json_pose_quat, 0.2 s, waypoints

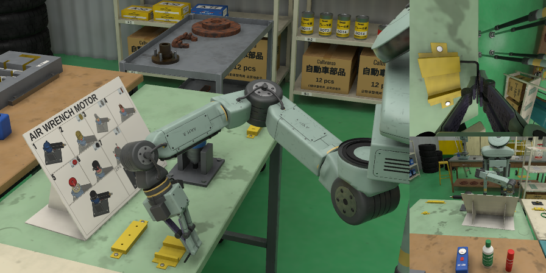R 601 79 40, -49 3 -87, -87 6 49, 3. Base. Camera 225 1184 905, 26 -85 -45, -96 -29 -1
{"arm": {"position": [0.601, 0.079, 0.040], "rotation": [0.174, 0.658, -0.709, -0.185], "gripper": 0.003}, "base": [0.000, 0.000, 0.000]}

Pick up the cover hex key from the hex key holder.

{"arm": {"position": [0.604, 0.079, 0.043], "rotation": [0.144, 0.666, -0.715, -0.156], "gripper": 0.000}}
